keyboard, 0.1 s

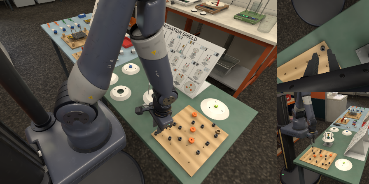R 91 579 341, -1 100 0, -42 0 91, 24. Base. Camera 644, 1 72 69, 100 -2 0

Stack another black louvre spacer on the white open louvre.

-
